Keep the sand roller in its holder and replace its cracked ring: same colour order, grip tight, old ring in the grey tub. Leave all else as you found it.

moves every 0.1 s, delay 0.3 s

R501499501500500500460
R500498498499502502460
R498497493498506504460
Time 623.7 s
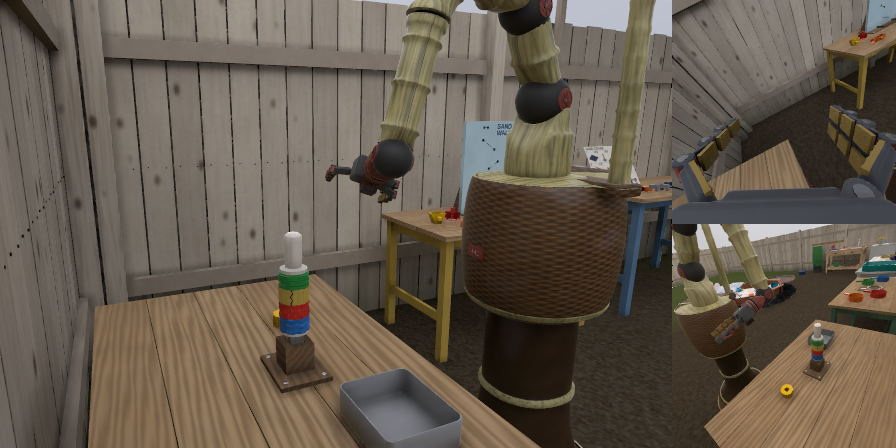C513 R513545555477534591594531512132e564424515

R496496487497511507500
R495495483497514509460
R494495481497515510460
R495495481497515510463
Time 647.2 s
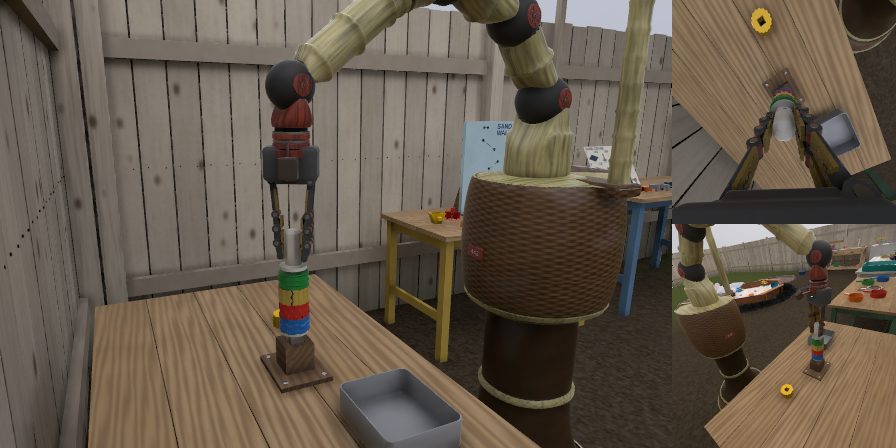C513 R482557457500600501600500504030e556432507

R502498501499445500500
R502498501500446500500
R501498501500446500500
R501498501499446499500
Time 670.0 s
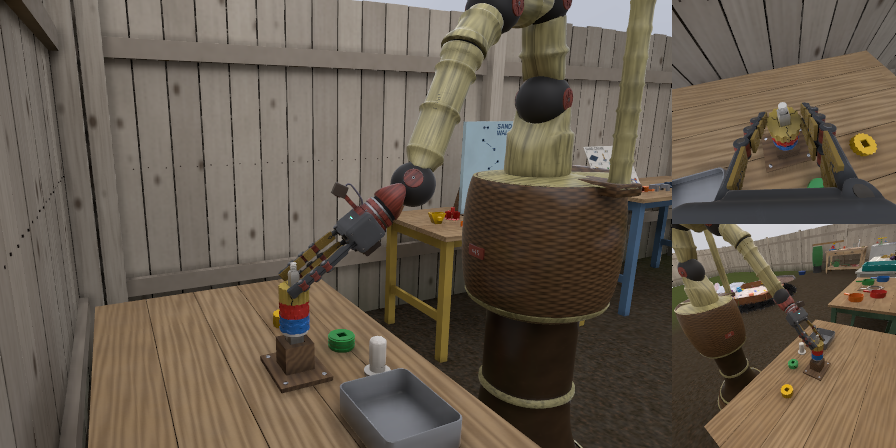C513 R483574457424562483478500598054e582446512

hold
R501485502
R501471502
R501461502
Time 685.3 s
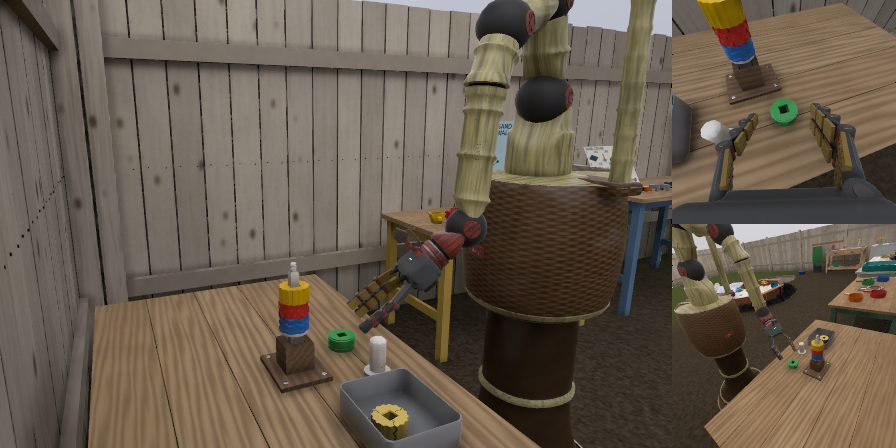C513 R516601482425565490487500599085e587455510

R488509500
R483513499
R482513498
R485511499
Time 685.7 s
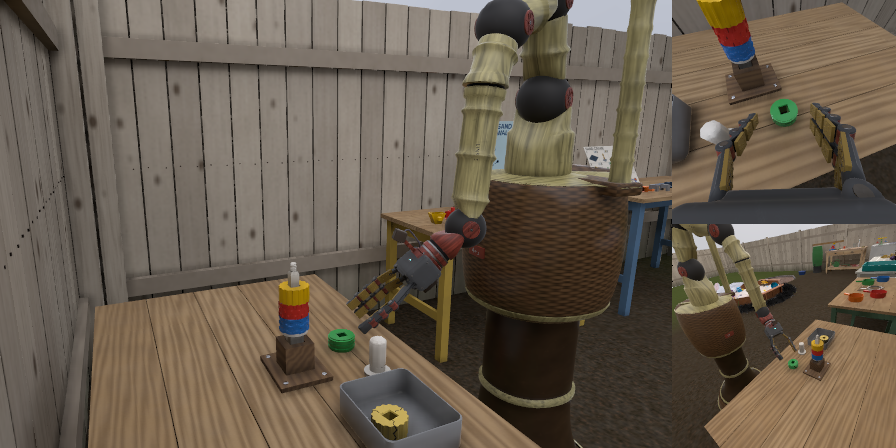C513 R514602482425565490486500599085e584457510

R489508499
R494503500
hold
hold
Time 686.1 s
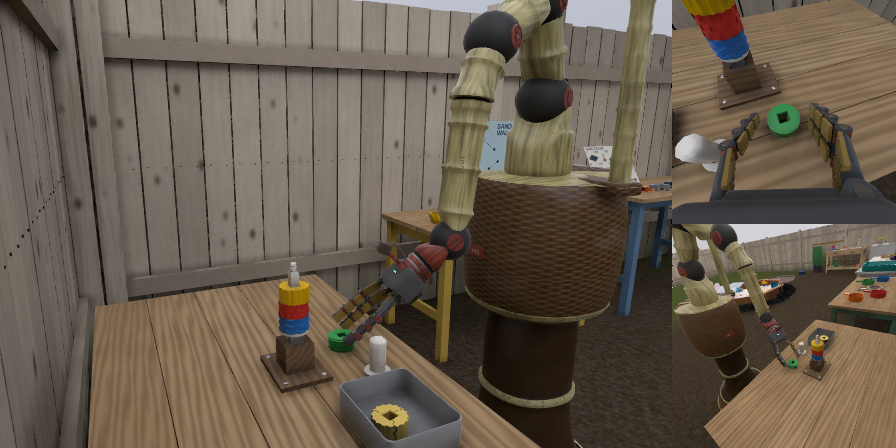C513 R507608481425566490486500599077e581462510

R501498501500500500470
hold
hold
hold
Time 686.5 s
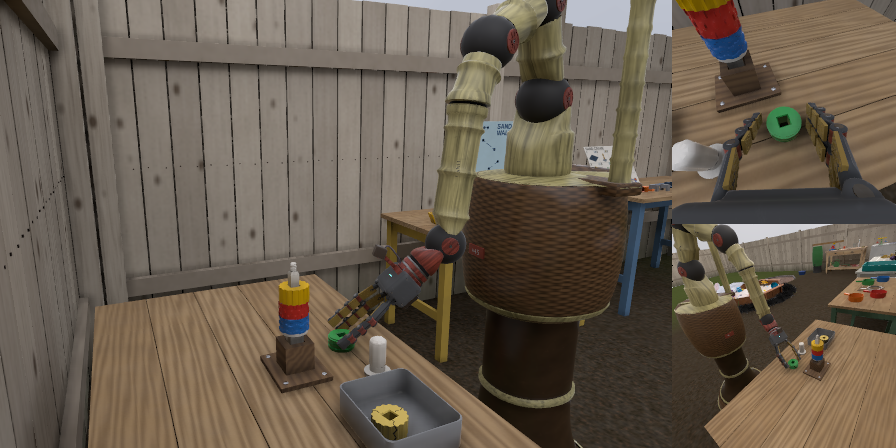C513 R505609481425565490486500599073e580463509

hold
hold
hold
hold
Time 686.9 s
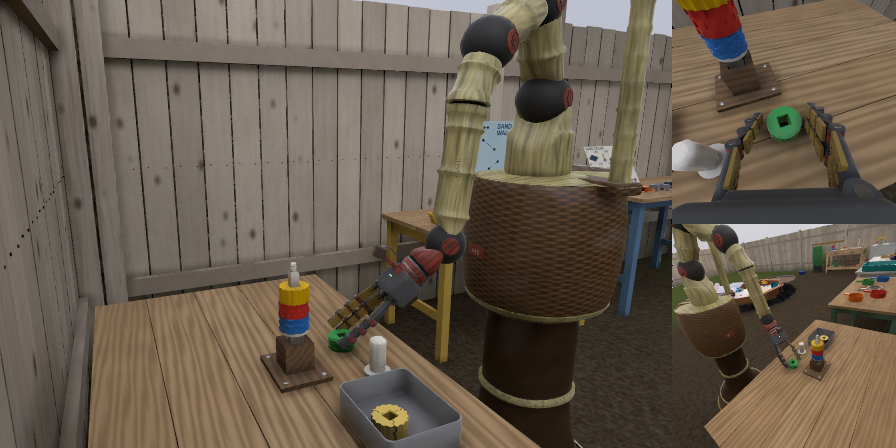C513 R505609481425566490486500599066e579463509

hold
hold
hold
hold
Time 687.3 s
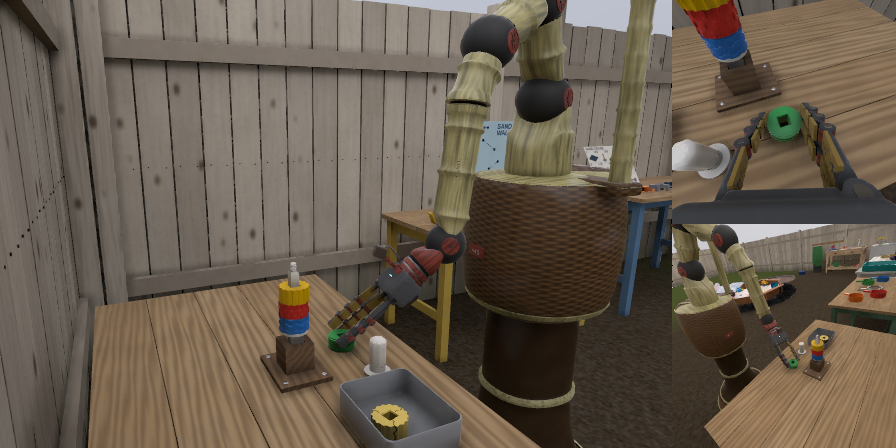C513 R505609481425566490486500599054e579463509

R500486501
R500472501
R498459499
R495453496
R491449491500499501500
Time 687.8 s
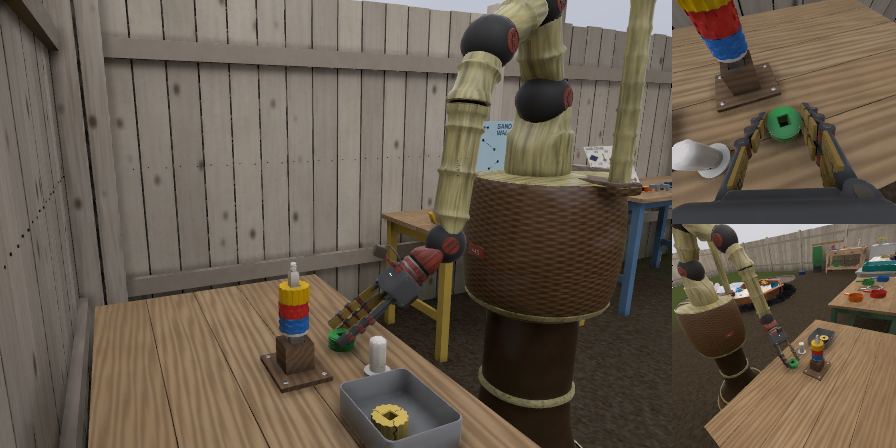C513 R505606480425565489486500599053e581459511

R489449489
R488450488500499500500
R487451488
R486451487499499500500
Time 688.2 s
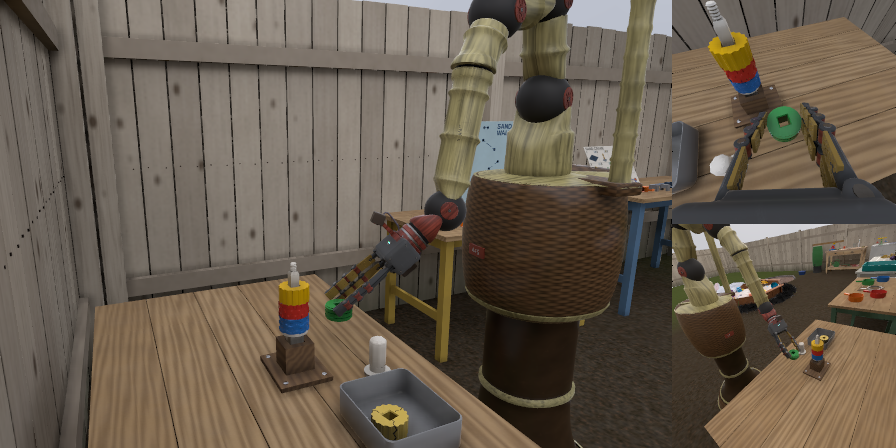C513 R503589478425565489485500599053e584446514

R485451486
R483454483500499501500
R480459479
R475469474500499500500
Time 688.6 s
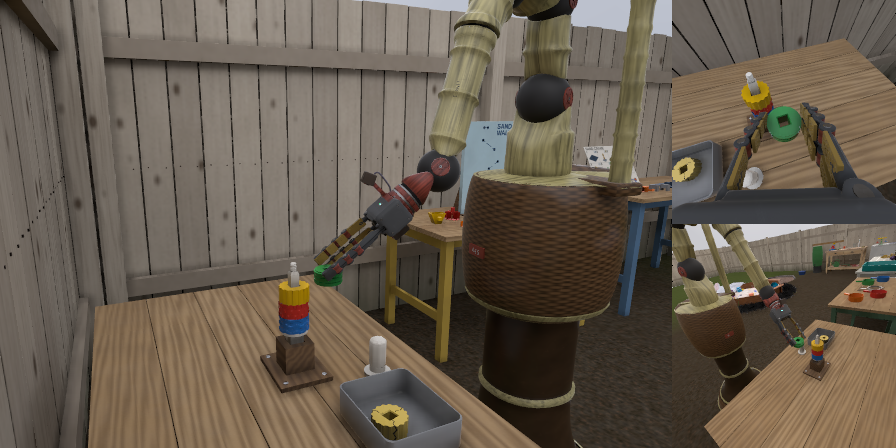C513 R498569473425565487484500599053e587432517

R474480472
R481496481499499501500
R491507491
R498507499
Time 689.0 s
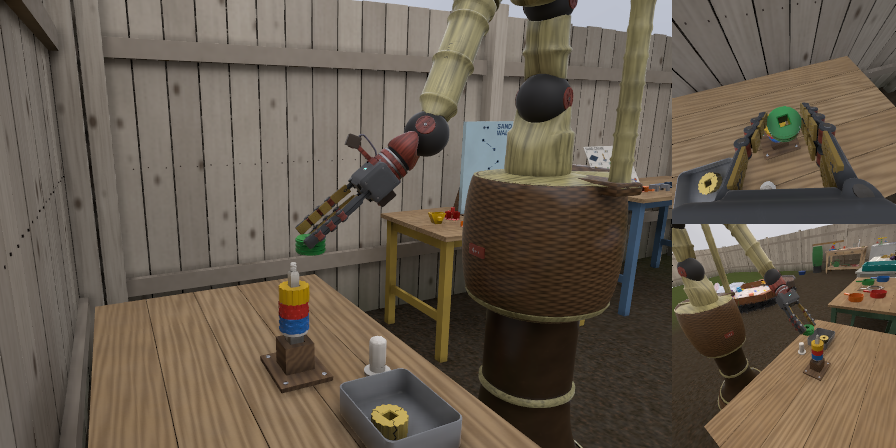C513 R489552463425565487482500598053e586423516

hold
R502497502500500500500
R501498502
hold
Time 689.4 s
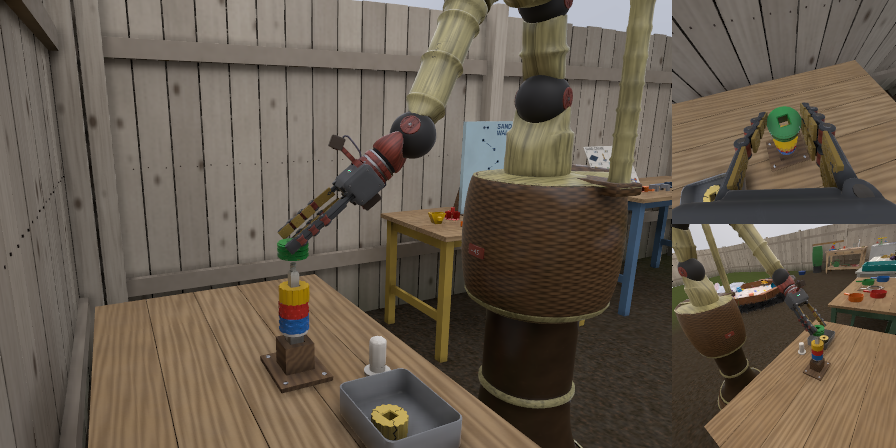C513 R483554457425565486482501598053e583426513

hold
hold
R501504501
R501511501500500499500
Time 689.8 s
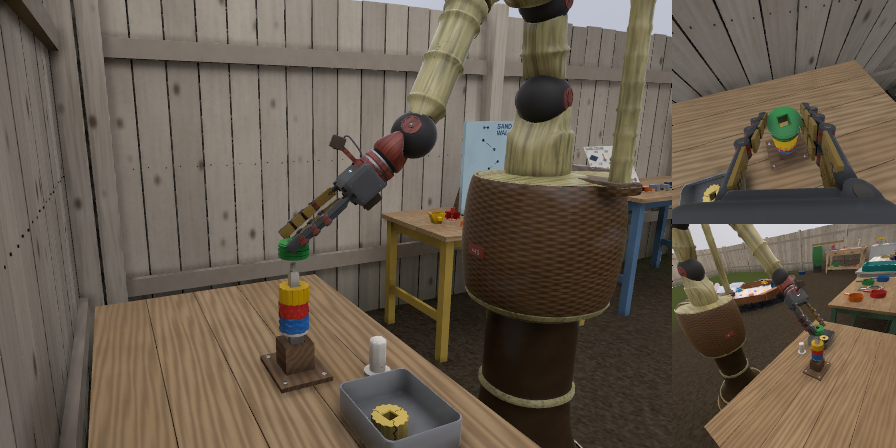C513 R483553457425565486482500598053e583426513

R501516501
R500515501
R501516501
R501515502
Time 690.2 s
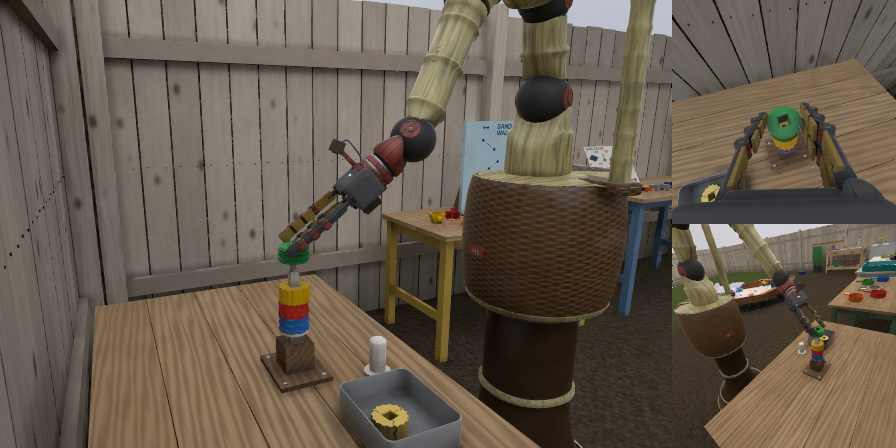C513 R483557457426565486482500598053e581429511

R501513502
R501510502
R501505501
hold
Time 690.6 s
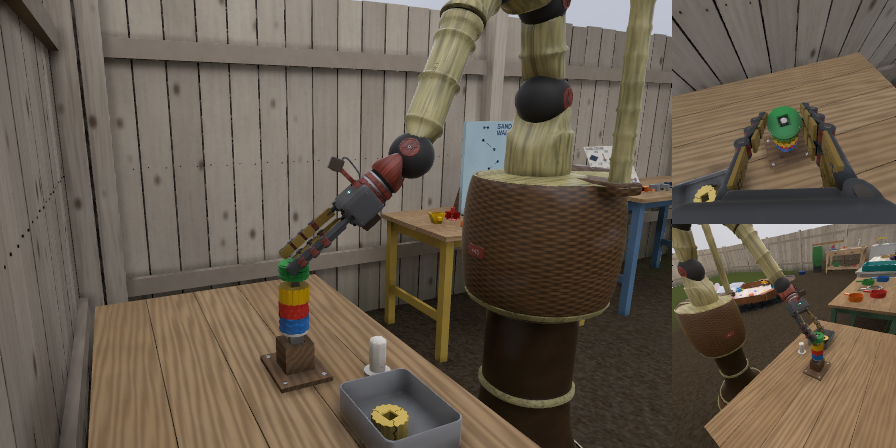C513 R483564457426565486482500598053e579434510

hold
hold
hold
R501499502500500500521
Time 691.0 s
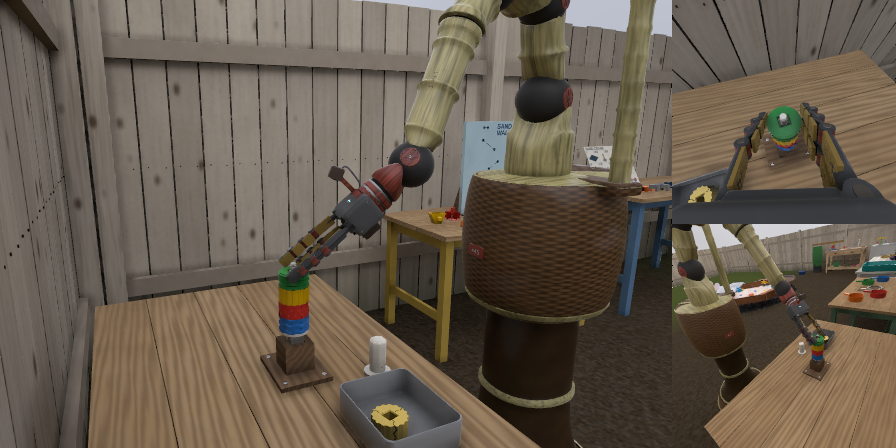C513 R483567457426565486482500598053e579435509

hold
hold
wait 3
R500497501
hold
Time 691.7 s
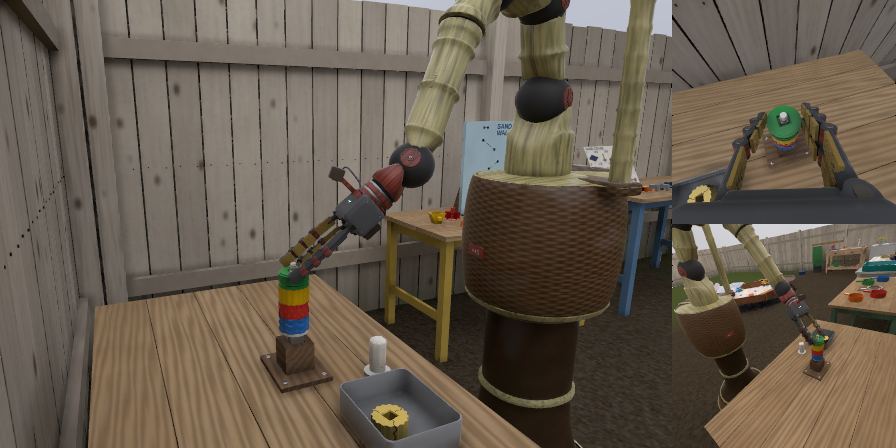C513 R484567457426566486482500598060e579436509

R502496502
R510490503
R519484504
R527485504501498496500
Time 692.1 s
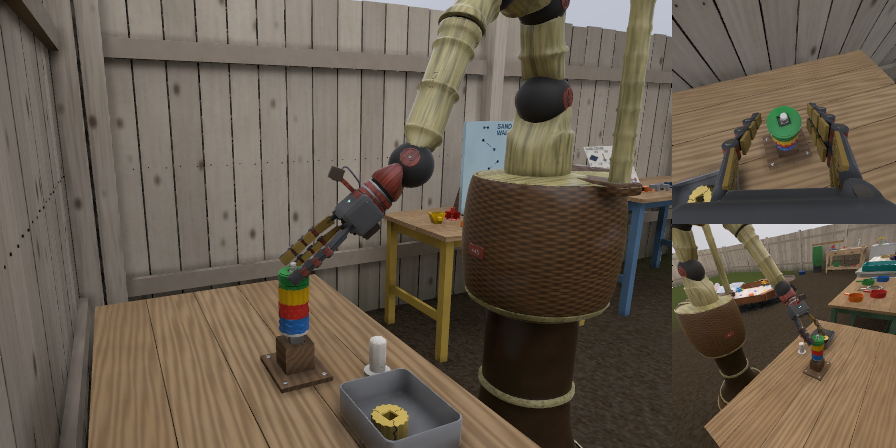C513 R484567457426566486482500598075e579435509

R531493504503496491497
R526504501505495488500
R520516499506495485500
R517522498506494484500
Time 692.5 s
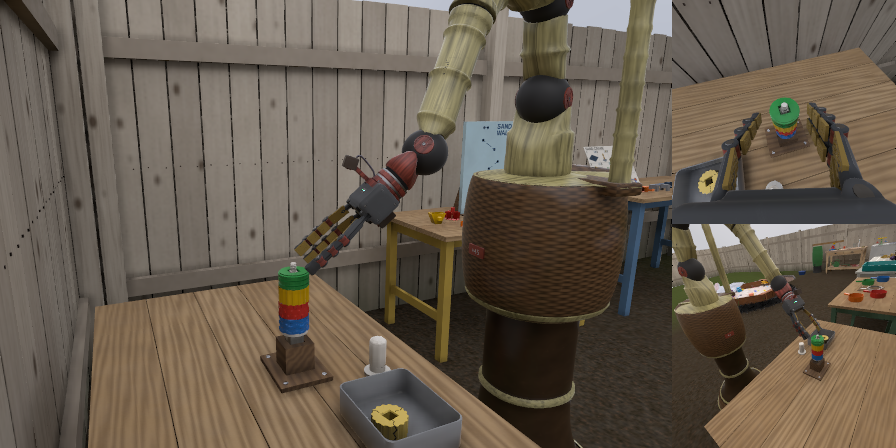C513 R494562458430570485479499598075e585427512

R518521498506494484500
R519519499506494484500
R519517498505494485500
R517516499504495487500
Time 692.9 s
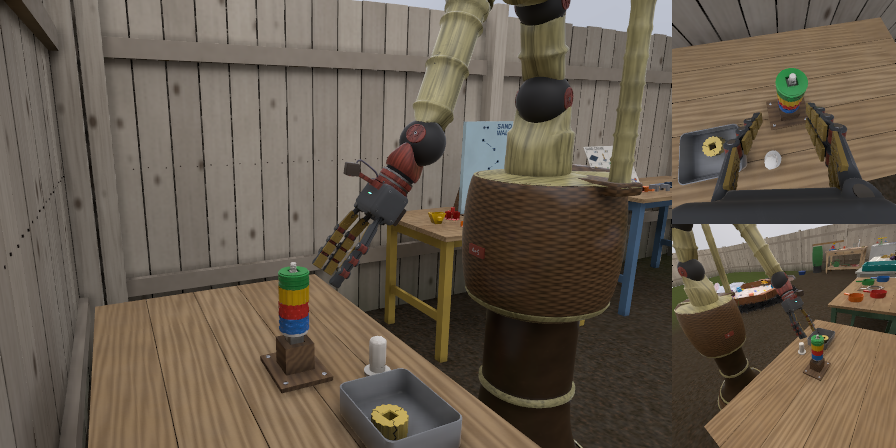C513 R502570457448584487470496595072e578423506

R514514500504496489500
R513512501503496489500
R513512501503496490500
R513512500503495490500
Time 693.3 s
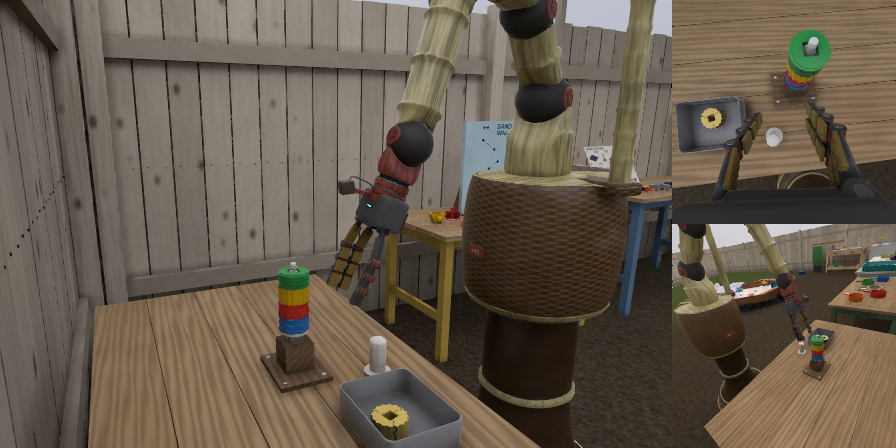C513 R508577456466594491463496593072e569420499

R514513499504495489500
R515514498504495488500
R517515497504495486500
R516514498504495487500
